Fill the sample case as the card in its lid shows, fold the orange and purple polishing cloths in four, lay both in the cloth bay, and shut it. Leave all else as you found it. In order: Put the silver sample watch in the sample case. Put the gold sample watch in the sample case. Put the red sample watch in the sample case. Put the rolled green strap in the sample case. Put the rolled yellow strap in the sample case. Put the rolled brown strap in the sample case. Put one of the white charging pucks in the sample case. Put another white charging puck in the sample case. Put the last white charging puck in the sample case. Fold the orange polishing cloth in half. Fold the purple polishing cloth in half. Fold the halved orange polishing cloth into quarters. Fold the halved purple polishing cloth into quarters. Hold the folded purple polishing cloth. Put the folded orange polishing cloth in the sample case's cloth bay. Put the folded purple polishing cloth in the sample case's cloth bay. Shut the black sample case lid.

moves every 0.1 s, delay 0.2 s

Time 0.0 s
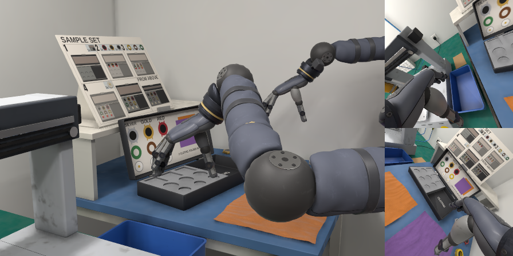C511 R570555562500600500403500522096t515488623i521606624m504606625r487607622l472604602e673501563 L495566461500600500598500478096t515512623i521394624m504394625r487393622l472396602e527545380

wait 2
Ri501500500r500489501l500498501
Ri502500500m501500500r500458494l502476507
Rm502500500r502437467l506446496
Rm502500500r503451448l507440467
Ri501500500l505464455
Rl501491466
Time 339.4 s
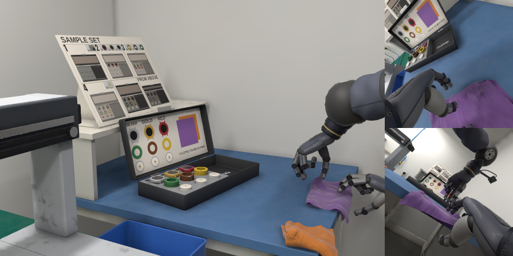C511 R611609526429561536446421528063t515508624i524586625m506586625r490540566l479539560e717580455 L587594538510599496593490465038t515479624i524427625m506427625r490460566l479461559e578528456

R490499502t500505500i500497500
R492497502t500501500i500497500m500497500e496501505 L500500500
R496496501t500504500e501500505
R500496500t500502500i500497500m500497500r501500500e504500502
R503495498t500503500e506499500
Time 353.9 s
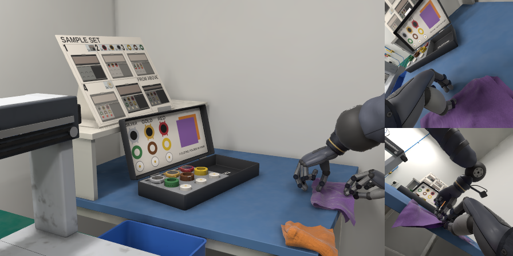C511 R610603526422547540458412522000t512540625i524548625m504551627r490543556l478542551e714580451 L587603537499600500594501465022t515471624i524435625m506435625r490460565l479461559e584541453

Lt500503501r500500501
L501501499t500503500i500499500
L502501499
L503501498
L504500498t499503501
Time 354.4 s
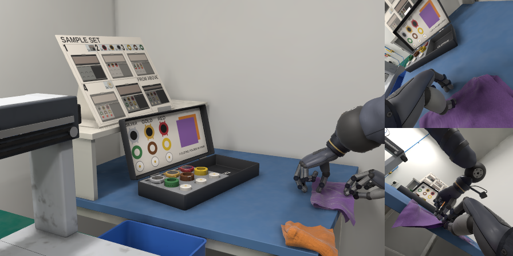C511 R610603525422547540458412522000t512540625i524548625m504551627r490543556l478542551e713580451 L587604537499600500594501465024t515472624i523433626m506434626r490460566l478461560e584541453

L504500498
L504501498
L504501498
L504501498
L504501498t500504501
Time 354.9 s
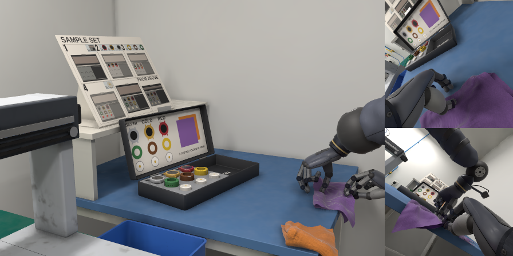C511 R610603525422547540458412522000t512540625i524548625m504551627r490543556l478542551e713580451 L589604536499600500594501465024t515472624i523433626m506434626r490460566l478461560e584542452

L503501498
L503501498t500504500
Lt500504500
L501501499
hold
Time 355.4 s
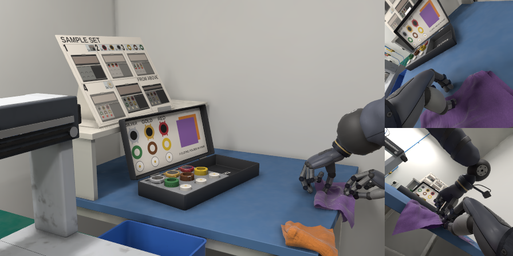C511 R610603525422547540458412522000t512540625i524548625m504551627r490543556l478542551e713580451 L591604535499600500594501465025t515473624i523433626m506434626r490460566l478461560e584542452

hold
hold
L500498500500501499500
L500496500500502499500t500508501i500496500m500495500
L500493500t500511500i500491500m500491500
L501493500t500506500e496494501
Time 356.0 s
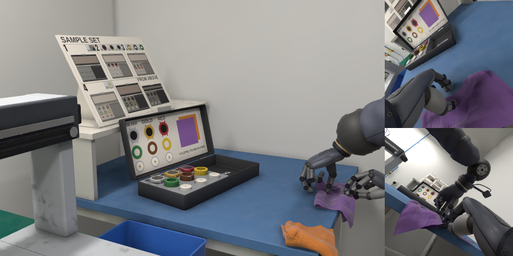C511 R610603526422547540458412522000t512540625i524548625m504551627r490543556l478542551e713580451 L591603535500600500593500464030t515477625i523432626m506432626r490460566l478461560e583542451

L503494499t500502500
L505495498t500499500
L505498497
L504500498
L504501498
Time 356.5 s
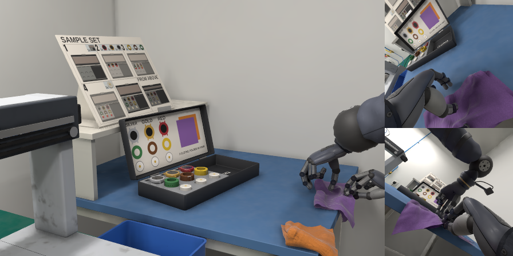C511 R610603526422547540458412522000t512540625i524548625m504551627r490543556l478542551e713580451 L592600534500600500593500463043t515483625i523424626m506425626r490460566l478461560e582541452

L504503498
L502505499
L501507500
L500506500
L500505500
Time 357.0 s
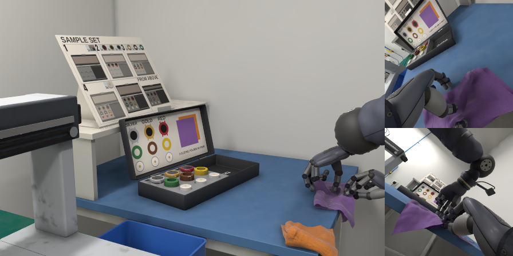C511 R610603526422547540458412522000t512540625i524548625m504551627r490543556l478542551e713580451 L594602533500600500593500463043t515482625i523424626m506425626r490460566l478461560e583542451

hold
L500501500
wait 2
Lt501495500i500505500m500505500
Lt500494500i500506500
Li500506500m500506500
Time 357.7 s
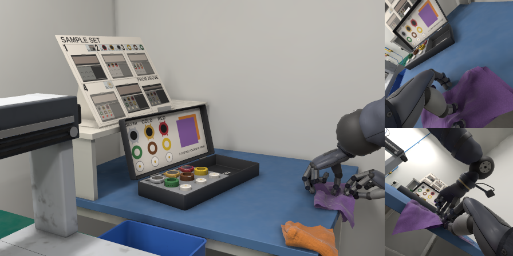C511 R610603525422547540458412522000t512540625i524548625m504551627r490543556l478542551e713580451 L594603533500600500593500463042t515482625i523425626m506426626r490460566l478461560e583543451

Lt500495500i500506500m500506500
Lt500495500i500506500m500506500
Lt500494500i500506500m500506500
Lt500494500i500506500m500506500
Lt500493500i500506500m500506500
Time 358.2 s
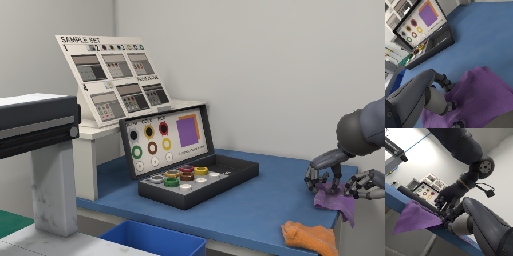C511 R610603525422547540458412522000t512540625i524548625m504551627r490543556l478542551e713580451 L594603533500600500593500463025t515475625i523436626m506436626r490460566l478461560e583543451

Lt500493500i500506500m500506500
Lt500493499i500507499m500506499
Lt501493499i500507499m500506499
Lt501493500i500506500m500506500
Li500505500m500505500
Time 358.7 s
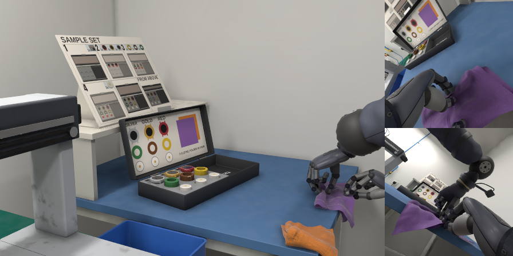C511 R610603525422547540458412522000t512540625i524548625m504551627r490543556l478542551e713580451 L594604533500600500593500463007t515466625i524445625m506445625r490460566l478461560e583543451

Lt500493500i500506499m500506500
Lt500491499i500506498m500507499
Lt501491498i499504499m500504498
Lt501485495i497506498m499507496r500500498l501500498
Lt502478492i496510496m498510494r500500497
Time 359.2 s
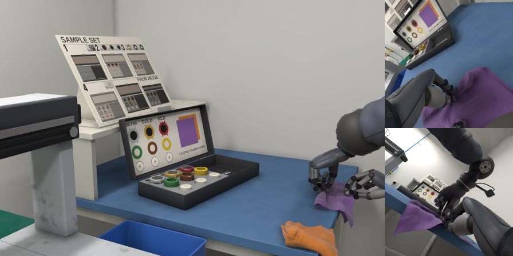C511 R610603525422547540458412522000t512540625i524548625m504551627r490543556l478542551e713580451 L594603533500600500593500463000t514464626i525449626m507448627r490460566l478461560e583542451

Lt503476491i496511496m498512494r500500497l501500497
Lm499511494r500500497
Lr500500497l501500497
Lr500500497
Lr500500497l500500498
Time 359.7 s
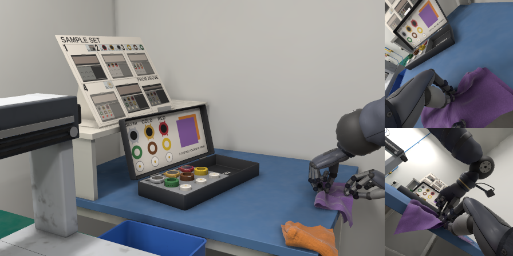C511 R610603525422547540458412522000t512540625i524548625m504551627r490543556l478542551e713580451 L594603534500600500593500463000t514463626i523450626m507449626r490460562l479461556e583543451

Lr500500497l500500498
Ll500499498
Lr500499498
R500498500 L500500499l500499499
R499495500e505500504 L500497499499501499500l500499499
R499493500e508500506 L499494500499501498500r499499499
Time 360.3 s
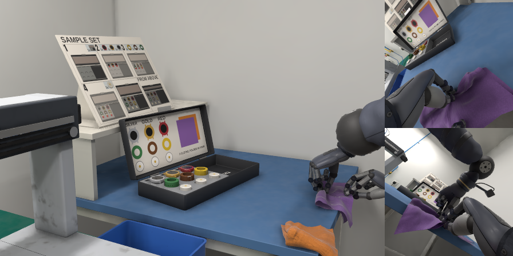C511 R610603525422547540458412522000t512540625i524548625m504551627r490543556l478542551e714580451 L594603534500600500593500463000t514463626i523450626m507449626r490460558l479460552e583543451

R500491500e507499506 L499491501500501498500l500499499
R500491501e506499504 L499490501500502498500r500499499
R499490501 L499490501499502498500r500499499
R499490501 L498491501499501498500
R499491501 L499490502499501498500r500499499
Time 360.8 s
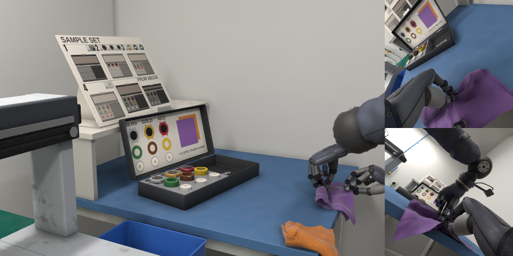C511 R610599526422547540458412522000t512540625i524548625m504551627r490543556l478542551e717580454 L593599534503600499592497461000t514462626i523450626m508449626r490458557l478459551e581541451

R499491502 L499491503499501497500e496492503
R499491502 L499491503499501498500e495489504
R500492502 L499493502499501498500e495489503
R500494502 L499494502499501498500e496491502
L499496501
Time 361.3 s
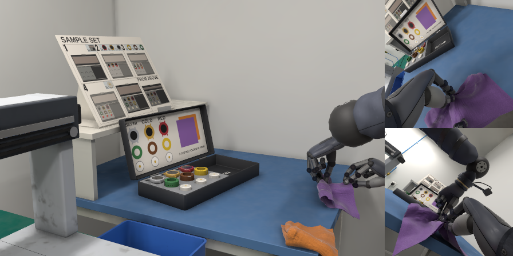C511 R609594527422547540458412522000t512540625i524548625m504551627r490543556l478542551e719580456 L593595535507600497591493459000t514462626i523450626m508449626r490457556l478459551e579536452

L500498500
hold
hold
hold
R500494501 L499494502500501499500
R500487503 L499488504499501498500
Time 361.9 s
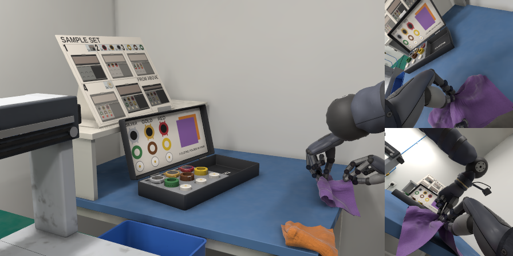C511 R610593527422547540458412522000t512540625i524548625m504551627r490543556l478542551e719580456 L593593535508600496591491459000t514462626i523450626m508449626r490457556l478459551e578535453

R500483505 L499483505499501498500
R501481506 L500481506499502497500e497484506
R501479506 L501479507499502497500e496478507
R501478507501500500500 L501478508499502497500e498479508
R502478508502500499500 L502478508501502497500e497483505
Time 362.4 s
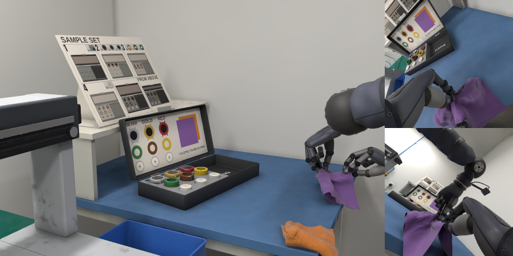C511 R610585529422547540458412522000t512540625i524548625m504551627r490543556l478542551e723579462 L593586538512599495589487457000t514462626i523450626m508449626r490457556l478459551e577528455

R503478508504500498500 L502478508503501496500e495482504
R504479508504500497500 L503479508504501496500e495485502
R505481508504500497500 L504481508504501497500e497490501
R505483507504500497500 L504484507504501498500e499493502
R504487506503500498500 L504487506503500498500e499491502
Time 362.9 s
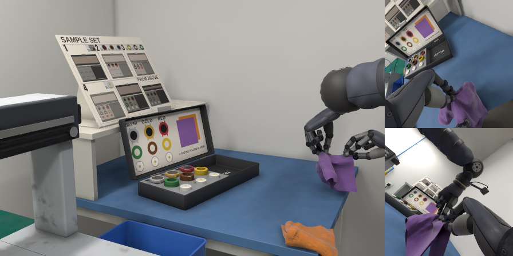C511 R611574534423548543455412518000t512540625i524548625m504551627r490543556l478542551e730577474 L594574542518598498587483454000t514462626i523450626m508449626r490457556l478459551e575520457

R502492504 L502493504e499491501
Le500497500
hold
L500500499
hold
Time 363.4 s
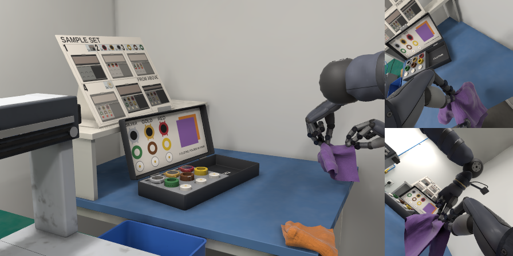C511 R613569536424548544453413515000t512540625i524548625m504551627r490543556l478542551e732576479 L596570544520598501587483453000t514462626i523450626m508449626r490457556l478459551e575518457

hold
hold
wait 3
R500500500503500498500 L500500500503502499500
R500500500506500496500 L500500500505504498500
R500499500508500495500 L500500500507505497500
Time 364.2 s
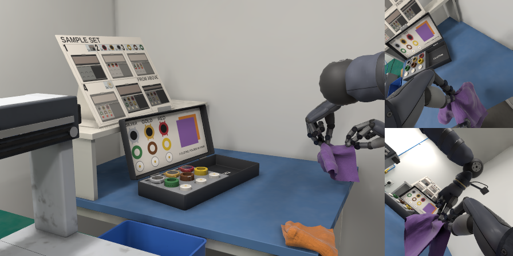C511 R613569536425548545452413513000t512540625i524548625m504551627r490543556l478542551e733576480 L596570544520598502586483452000t514462626i523450626m508449626r490457556l478459551e574518457

R501500500509500495500 L501500500508505497500
R501500500510500495500 L501500500509506496500
R501501500511500494500 L501500500510506496500
R501500500511500493500 L500500500510506496500
R500500499511500493500 L501501499510507496500
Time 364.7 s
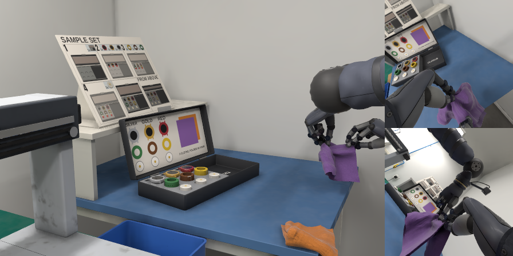C511 R613569537430547554444417499000t512540625i524548625m504551627r490543556l478542551e734574483 L596570545527595514580486441000t514462626i523450626m508449626r490457556l478459551e567522450

R500501499512500494500 L501501499511507496500
R501501499512500494500 L500500499512506496500
R501501498512500493500 L500501498512505496500e488510482
R501501499513500493500 L500501498512505496500
R500502499512500494500 L500502499512505497500
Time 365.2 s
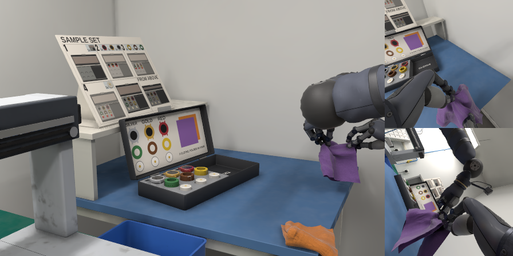C511 R614570536436543563434427482000t512540625i524548625m504551627r490543556l478542551e737572488 L597570545536588530572494431000t514462625i523450626m508448626r490457556l478459551e561528441

R500502499511500495500 L500502499511505497500
R500502499510500495500 L501502498510504497500
R501502499510500495500 L500501499510503497500
R501501499509500496500 L500502499509503498500
R500501499507500497500 L500502499507503498500
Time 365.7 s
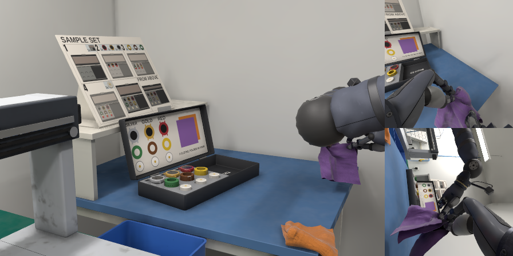C511 R614570536440535572427440468000t513540625i524548625m504551627r490543556l478542551e738571490 L597570545544579543566504425000t514462625i523450626m508448626r490457556l478459551e558535433

R500501499504500498500 L500501500504502499500
R500500500 L500500500
hold
hold
hold
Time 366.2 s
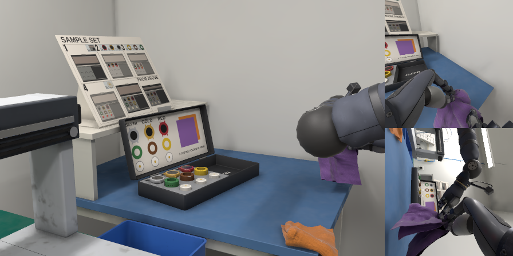C511 R614571536441532574425444464000t513540625i524548625m504551627r490543556l478542551e738571490 L598571545546575547564508423000t514462625i523450626m508448626r490457556l478459551e557537430

hold
hold
hold
hold
hold
hold
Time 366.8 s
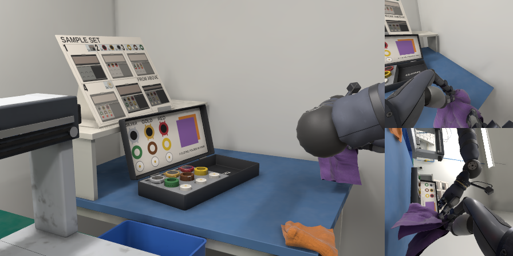C511 R614571536441532574425444464000t513540625i524548625m504551627r490543556l478542551e738571490 L598571545546575547564508423000t514462625i523450626m508448626r490457556l478459551e557537430

hold
hold
hold
hold
Re502496507
hold
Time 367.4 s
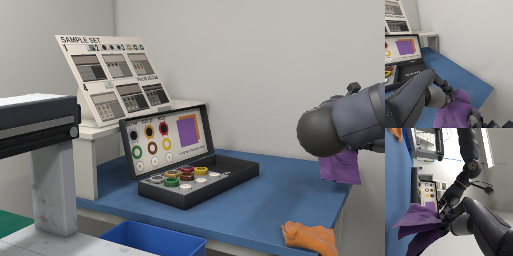C511 R614571536441532574425444464000t513540625i524548625m504551627r490543556l478542551e738571490 L598571545546575547564508423000t514462625i523450626m508448626r490457556l478459551e557537430

Re504493515
R500501499e504492517
R499501498501501500500e501497507 L498502498501500500500
R498503497502501500500 L497503495
R497504495503501500500 L496504492501500499500
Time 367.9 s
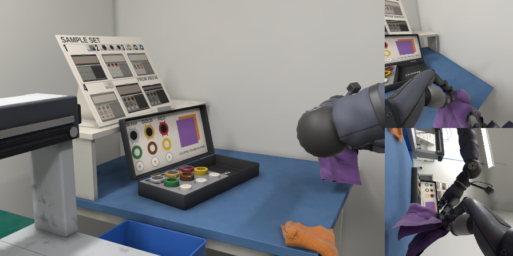C511 R614571536441532574425444464000t513540625i524548625m504551627r490543556l478542551e739568496 L597571545546575547564509423000t514462625i523450626m508448626r490457556l478459551e557538429

R497504494504502500500e494508485 L495504492502500499500
R496504494504502501500e494508485 L495506492502501499500
R496505494504502501500e493508484 L496506492502501500500
R496506493504502501500e494506488 L495507491502500500500
R496505492504502501500e495504494 L495507490502500499500
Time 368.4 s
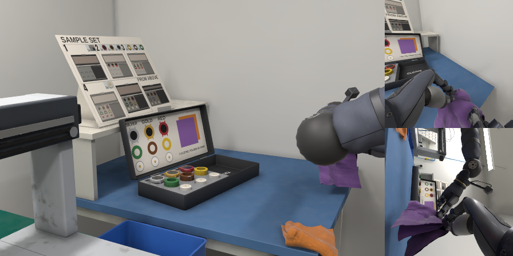C511 R612573534443526578424446463000t513540625i524548625m504551627r490543556l478542551e736572488 L595574541547573549563510423000t514462625i523450626m508448626r490457556l478459551e556540424

R495506491504502501500e496502498 L495506490502501499500
R495506491505502501500e496502500 L494507490502501499500
R495507491505502501500 L494507490502500499500
R495507490505502501500 L494507489502500499500
R495507489504501500500 L495507488
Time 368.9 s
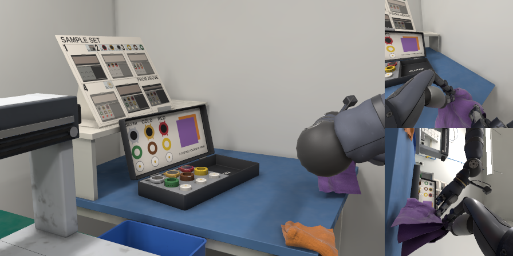C511 R610576529446518582424448462000t513540625i524548625m504551627r490543556l478542551e734574487 L592577536549571551563512423000t514462625i523450626m508448626r490457556l478459551e555544417

R495508489504500499500 L494508488501500499500
R495508488505499498500 L495508488502500499500
R494508487505499498500 L494508488e498504485
R494508487505499499500 L495508488502500499500e498503486
R494509486504500499500 L494508487
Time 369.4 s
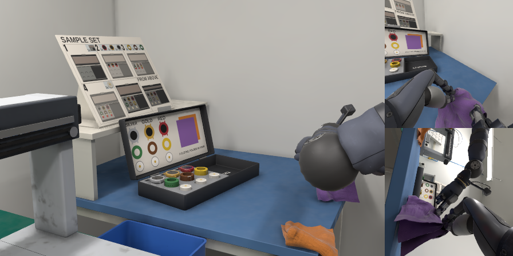C511 R607580523446512583423452457000t513540625i524548625m504551627r490543556l478542551e731575487 L589581530550568553563513424000t514462625i523450626m508448626r490457556l478459551e554546409

R494510486504500498500 L495508487502500499500
R494510485505499498500 L494508487
R494509486505499499500 L495509487
R495509487504499499500 L495508488501500500500
R495510487504499498500 L495508488502500499500
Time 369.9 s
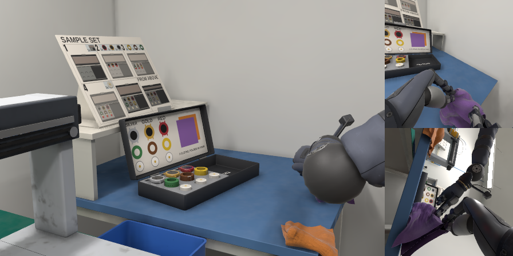C511 R603585515446506584422458453000t513540625i524548625m504551627r490543556l478542551e728577486 L586586523551567555563514424000t514462625i523450626m508448626r490457556l478459551e553549401

R495509487504499498500 L495507488
R496505491 L497504492
hold
hold
R501500501
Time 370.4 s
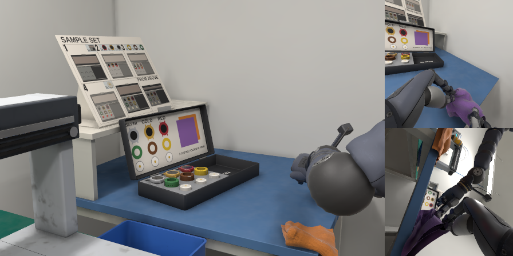C511 R601588510445503583422462450000t513540625i524548625m504551627r490543556l478542551e726578485 L584588518551565556564515424000t514462625i523450626m508448626r490457556l478459551e554550396

hold
hold
hold
R498504495502500499500 L498503495
R496507489503499499500 L496507490501500500500
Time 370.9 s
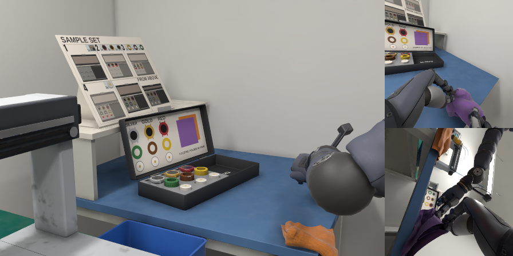C511 R601588511445503583422462450000t513540625i524548625m504551627r490543556l478542551e726578485 L584588518551565556564515424000t514462625i523450626m508448626r490457556l478459551e554550396

R495508486504499499500 L495508487
R495508487504499498500 L495508487501500499500
R495509488503499498500 L495507488
R495509488503499499500 L496508489
R496508488503499499500 L496507489501500500500
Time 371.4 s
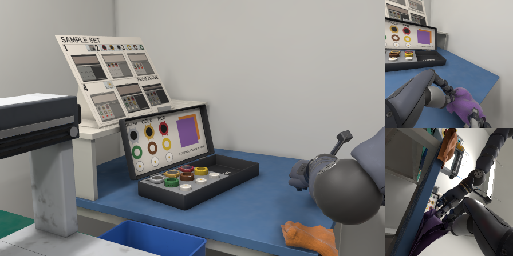C511 R599592504443500582422467446000t513540625i524548625m504551627r490543556l478542551e723579483 L582592512552564557564516424000t514462625i523450626m508448626r490457556l478459551e555552390

R496507488503499498500e495502492 L496507489
R496506489503499498500e495502491 L496506489
R496507489502500498500 L496506490
R496508490502500498500 L497507491501500499500
R496506491 L497506491
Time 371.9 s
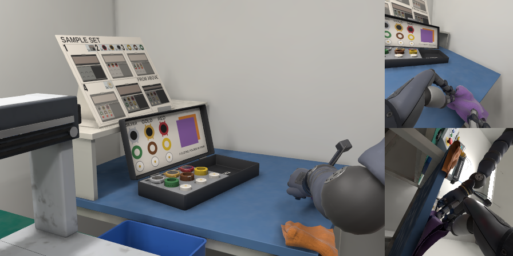C511 R597596498443497582422473444000t513540625i524548625m504551627r490543556l478542551e720580480 L580596507552564557564516425000t514462625i523450626m508448626r490457556l478459551e556552384

R497506491502500499500 L496505491
R497505491502500499500 L497504492
R498505492502500499500 L498505493
R498504494501500499500 L498505494
R499503496
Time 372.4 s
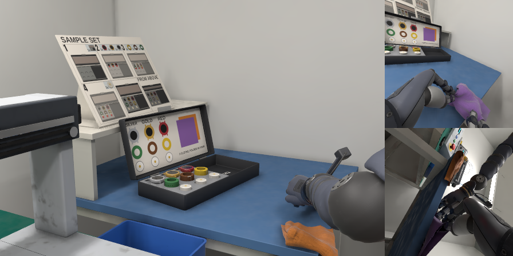C511 R595599494442495582421476443000t513540625i524548625m504551627r490543556l478542551e718581477 L578599502552563558564516425000t514462625i523450626m508448626r490457556l478459551e557553380

L499500499
R500500500
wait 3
R499500500t504518493i497493497m501490494r500500501 Lt503480493i499509497m498509495r500500501l500500501
R499500499t503511496i499498499m501494496r500499502l501498502 L499500501t502487495i500504498m498505496r500500503l500500503
R498499498t503498499i500509501m502505498r500499505l500499504 Lt502502498i500491500m499493498r500502508l501502507
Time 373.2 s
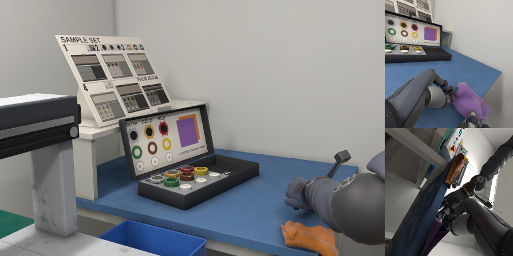C511 R594600493442496582421477443000t513540625i524548625m504551627r490543556l478542551e717581477 L578599502552563558564516425000t514462625i523450626m508448627r490457556l478459551e557553379

R498499498t503500500i500507501m502503499r500498505l500498505 L499499502t501498499i500494500m500498499r500501506l500502504
R498499499t503491500i500514500m501511499 Lt501507499i499492498m500489500r500501503l500501502
R498500499t501495500i500507499m500504500r500500502l500500502 L499500501t500504500i500493499m500495500r500500502l500500502
R498500499t500491499i500509499m500508500r500500502l501500502 L499500501t500511500i500487500m500489500
R500499498t499494500i500505500r500500502 L498499501t500510500i501488501m500491500r500500502
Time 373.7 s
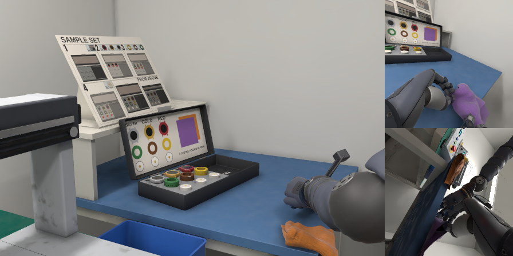C511 R593599492442496582421477443008t516536625i524559626m506559625r490541562l478539556e716581476 L577599502552563558564516425008t515465624i523443624m507440625r490459563l478461557e557553380

R508499494r500500502l501500502 L496496497l501500501
R517500491498499500500r500500502l500500502 L493492492r500501501
R520500490495499501500 L491487489499499502500r500501501l500500501
R518498492492499502500r500499501 L492486489497499503500
R511498496494500502500r500499501 L495491493
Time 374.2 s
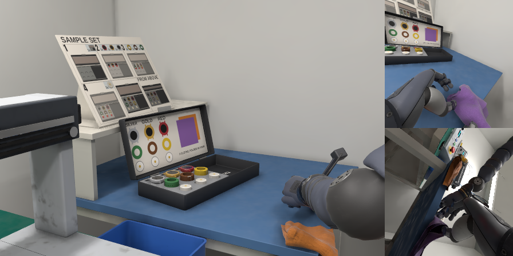C511 R597599489442497581422475443021t515529624i524565625m506565625r490541565l479539559e721580475 L575597500552563558564516425031t515476624i524430625m506430625r490460565l479461559e554549377

hold
hold
hold
R504500499495499501500 L497494497497498502500e494491500
R509499498489498502500t500499500i500502500m500502500 L494488494494497504500t500501500i500499500m500499500
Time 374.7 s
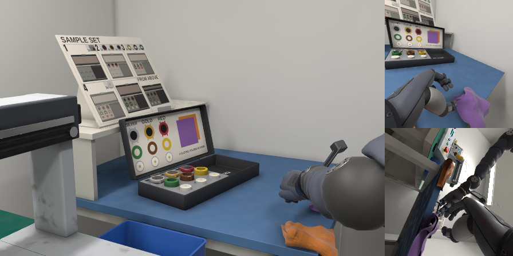C511 R601599488442502581422470445021t515528624i524565625m506565625r490540566l478539560e724579475 L573594498550566557564516425031t515476624i524430625m506430625r490460566l478461559e553546376

R510499499486498503500 L493486494493497506500
R509498501485499503500t500497500i500503500m500503500 L495489496493497506500t500502500i500498500m500498500
R508499502485499503500 L495491497492497506500
R508499503485498504500t500497500i500503500m500503500e510496505 L495492498492496506500t500502500i500498500m500498500
R508500505484498504500 L496492498492496507500
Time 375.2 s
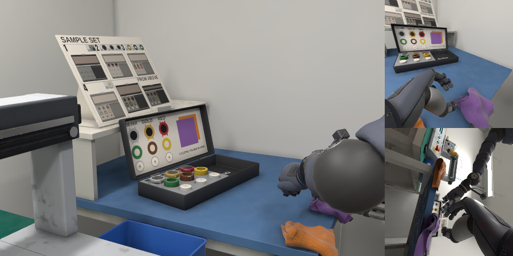C511 R605599487439516578425455451026t514526624i524568625m506568625r490540566l478539560e729577477 L570589495541575552567514427034t515477624i524429625m507429625r490460566l478461559e548539376

R507499506484498504500t501497500i500502500m500503500 L498492499491497507500t500503500i500498500m500498500
R506499507484498504500 L497493499491497507500
R505500507483498504500t500497500i500503500m500503500 L497493499491496507500t501503500i500498500m500498500
R505501507483498504500 L497493498491496507500
R504500506483498504500t500496500i500504500m500503500 L498492498491496507500t500502500i500498500m500497500
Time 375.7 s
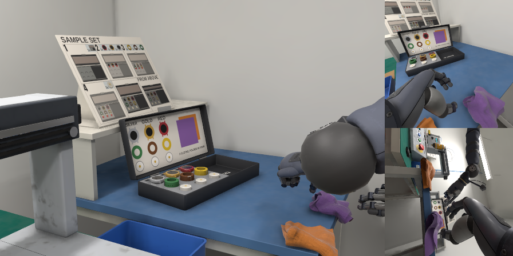C511 R609600490435533568431437464033t515523624i524571625m507571625r490540566l478539560e733575483 L567585494528587541570511430040t514481624i524426625m507426625r490460566l478461559e545535381

R504500506483499503500i500503500m500503500 L498492498492496507500e495491515
R503501506484499503500t500496500i500503500m500503500 L498492498492496507500t500503500i500497500m500497500e496492516
R503501506484498504500t500496500i500503500m500504500 L497493498491497506500
R502501506485498504500t500496500i500503500 L497493498491497506500t500503500i500497500m500498500
R502502506485498503500t500496500i500504500m500504500 L498493499492497506500
